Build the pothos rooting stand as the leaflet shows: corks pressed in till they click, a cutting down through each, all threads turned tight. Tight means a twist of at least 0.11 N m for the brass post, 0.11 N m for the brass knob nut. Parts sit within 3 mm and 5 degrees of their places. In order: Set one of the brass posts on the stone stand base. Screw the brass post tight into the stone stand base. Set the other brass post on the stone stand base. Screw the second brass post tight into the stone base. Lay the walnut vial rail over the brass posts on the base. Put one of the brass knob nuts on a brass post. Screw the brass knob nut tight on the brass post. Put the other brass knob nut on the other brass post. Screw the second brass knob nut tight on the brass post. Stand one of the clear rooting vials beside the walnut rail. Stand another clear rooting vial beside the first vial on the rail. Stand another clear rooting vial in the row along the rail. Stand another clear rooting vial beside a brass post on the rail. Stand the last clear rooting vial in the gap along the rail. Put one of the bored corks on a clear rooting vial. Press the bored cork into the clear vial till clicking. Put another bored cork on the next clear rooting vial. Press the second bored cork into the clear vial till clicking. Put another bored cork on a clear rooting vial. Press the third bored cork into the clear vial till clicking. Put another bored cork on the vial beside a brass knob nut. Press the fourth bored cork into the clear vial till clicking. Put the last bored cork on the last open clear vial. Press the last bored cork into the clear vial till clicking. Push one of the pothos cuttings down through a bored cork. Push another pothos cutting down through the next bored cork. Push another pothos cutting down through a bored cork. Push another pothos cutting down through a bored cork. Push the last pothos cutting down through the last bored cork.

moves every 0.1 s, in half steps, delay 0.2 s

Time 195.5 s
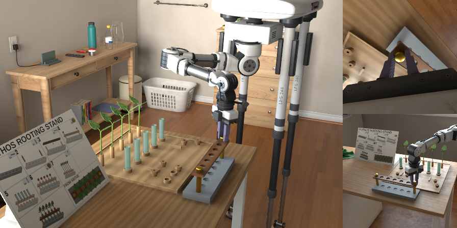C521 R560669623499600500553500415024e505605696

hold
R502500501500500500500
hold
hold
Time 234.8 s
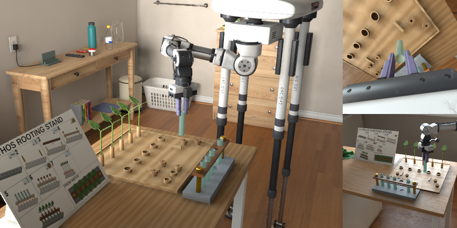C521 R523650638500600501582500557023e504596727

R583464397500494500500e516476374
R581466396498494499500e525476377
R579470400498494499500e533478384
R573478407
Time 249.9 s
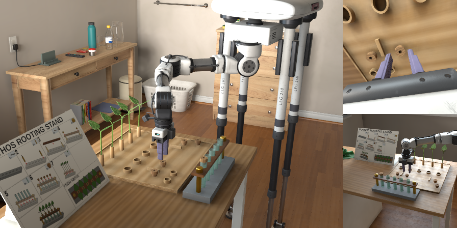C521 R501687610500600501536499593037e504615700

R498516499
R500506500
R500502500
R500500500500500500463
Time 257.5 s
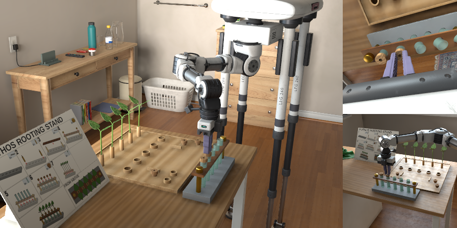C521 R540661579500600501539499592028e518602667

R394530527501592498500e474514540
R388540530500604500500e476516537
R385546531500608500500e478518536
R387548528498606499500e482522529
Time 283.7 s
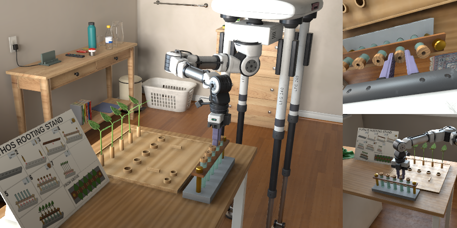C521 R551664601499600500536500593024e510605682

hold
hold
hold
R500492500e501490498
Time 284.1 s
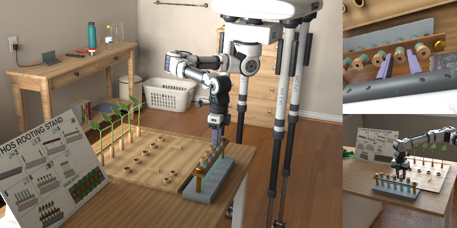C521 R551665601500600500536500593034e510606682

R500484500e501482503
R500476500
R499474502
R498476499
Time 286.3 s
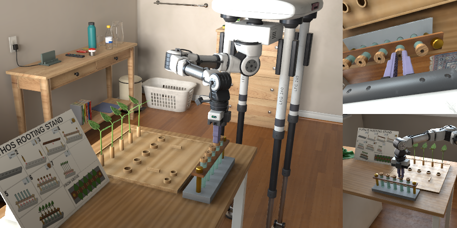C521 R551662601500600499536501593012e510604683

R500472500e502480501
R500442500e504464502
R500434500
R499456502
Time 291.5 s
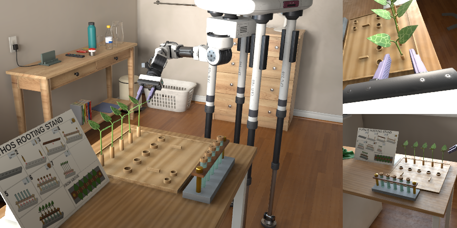C521 R474655692471561427407499536044e498625825

R485532451
R489522467
R493512483
hold
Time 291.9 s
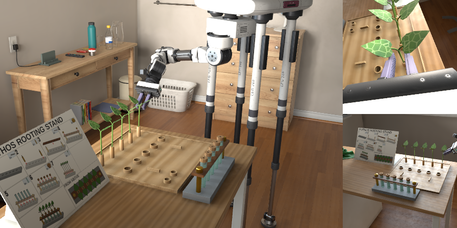C521 R472661682470560426407498536020e492630816

hold
R500498500500500500480
hold
hold
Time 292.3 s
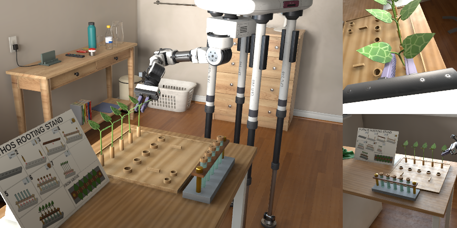C521 R471662681470560426407498536020e492631816

hold
hold
hold
hold
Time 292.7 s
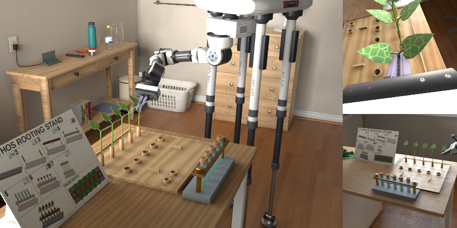C521 R471662681470560426407498536003e492631815

hold
R502484501
R502464501
R502436501
R505420498
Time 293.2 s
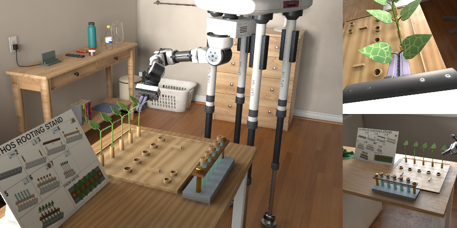C521 R471660681470560426407498536003e491628816

R515426481
R526442455498500499500
R542456423
R556462401
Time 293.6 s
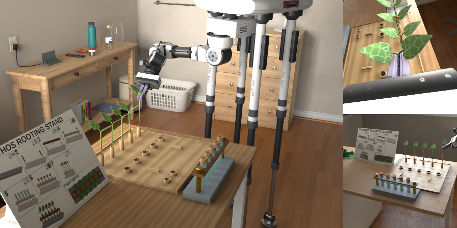C521 R473646679470560426407498536003e487619811

R564466387500500500500
R563470384501500498500
R557472381
R552474378
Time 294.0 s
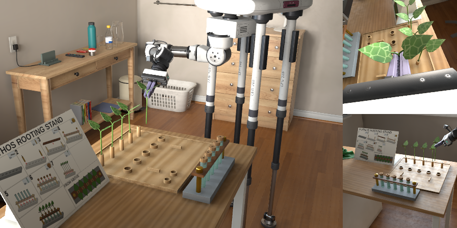C521 R484638659470561426407499536003e477614786

R543474373
R537472372501500498500
R526472371
R519472372499500497500
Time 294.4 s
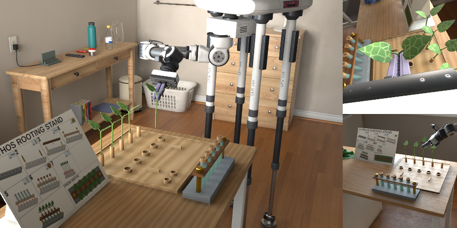C521 R494633634471561427407499536003e475608756

R511474370
R509476371
R509480373500500500500
R508484384
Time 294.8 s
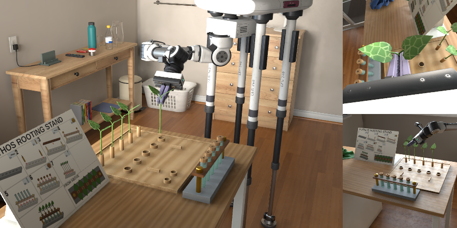C521 R498628607472562427407500536003e482605731

R506492413
R503500445
R500502475
hold
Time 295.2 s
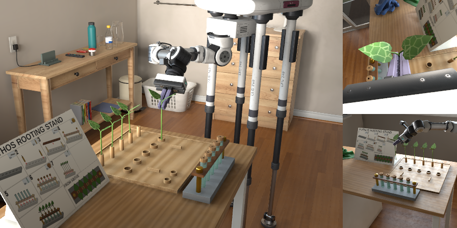C521 R500625586472563427407500536003e491604714

hold
hold
R507490495
R522480489
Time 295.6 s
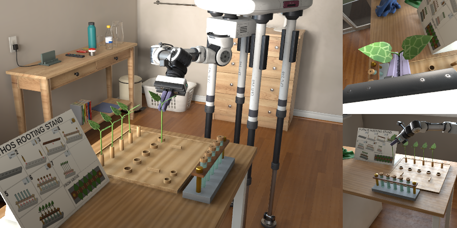C521 R500626584472562427407500536003e492604713

R554476472
R584482459500498500500e545482450
R606490446500496500500e560486435
R613498443e569488435
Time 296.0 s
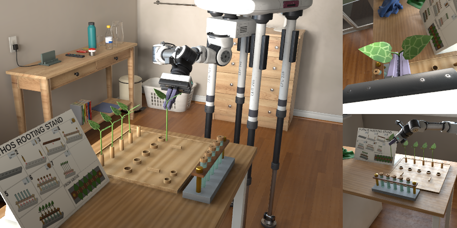C521 R510622579472562427407500536003e497602707

R611508446501496498500
R599514451
R572518464498498499500
R544520478
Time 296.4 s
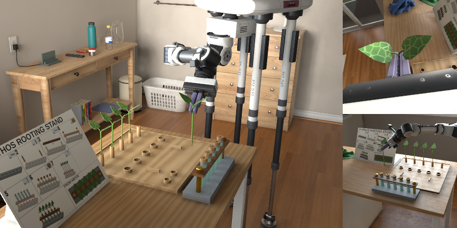C521 R531623568474563427406501534003e511600694

R518514492
hold
hold
hold
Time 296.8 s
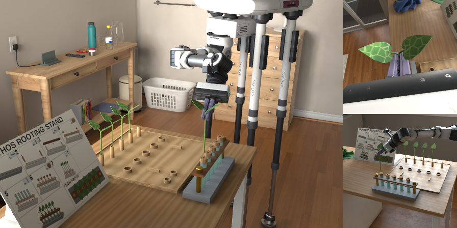C521 R537626565474562426406501533003e515602691

R500512500
R500524500502498501500
R500532500
R500528500
R502518501
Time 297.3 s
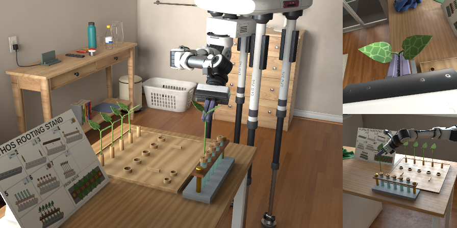C521 R537629565475563426405500533003e515604691

hold
hold
hold
R500512500
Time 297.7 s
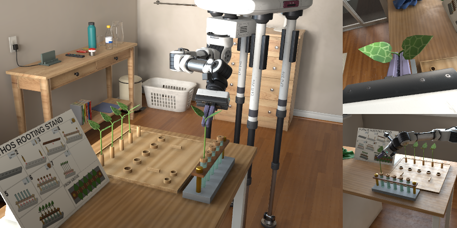C521 R538632565475563426405500532003e515605691

R500530500
R498560499e495524502
R498580499e496532500
R500592500
R500586500
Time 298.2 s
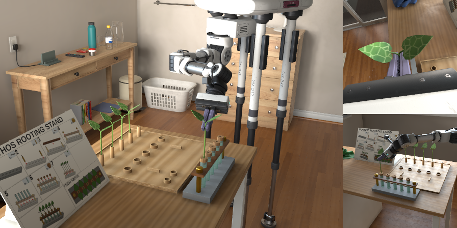C521 R537640565475563426405500532003e514610691

R499566502
R499544502
R500528500
R500524500
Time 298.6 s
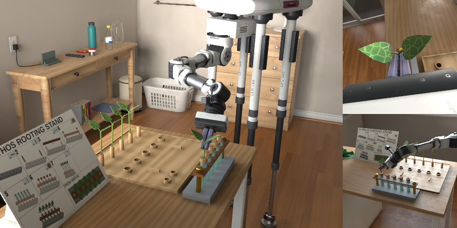C521 R537655565475563426405500532003e514617691

hold
hold
hold
hold
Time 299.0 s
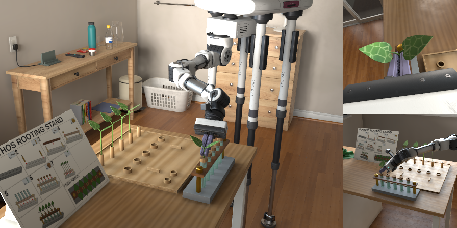C521 R538659566475563426405500532003e514619691

R500500500500500500517
hold
hold
hold
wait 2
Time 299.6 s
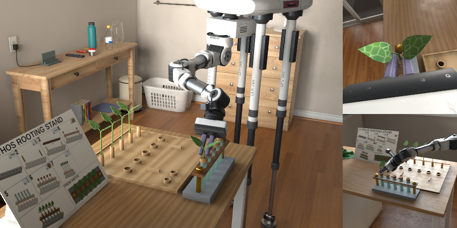C521 R538659566475563426405500532020e514619691

hold
hold
hold
R503488511
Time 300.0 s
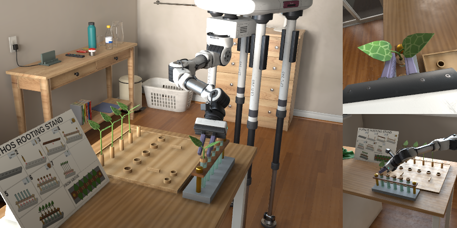C521 R538659566475563426405500532020e514619691

R508478527500500500524
R508466545
R503466561
R482472584
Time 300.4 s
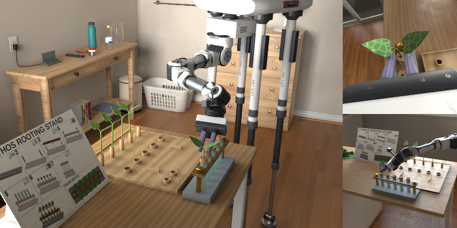C521 R539655570475563426405500532020e510617694

R462484604
R443492617500502500500e411486593
R439496622
R436498622502502501500
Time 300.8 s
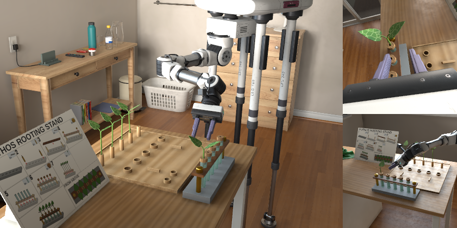C521 R533651590475562426406501533044e495615708

R436500622
R434500621
R433500620
R431502620500502500500
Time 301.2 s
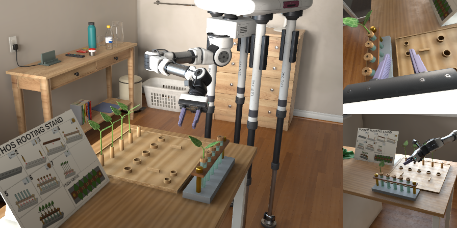C521 R518650618474562426406500533044e481614732

R427502618
R426502617
R422500615502502501500
R419502613
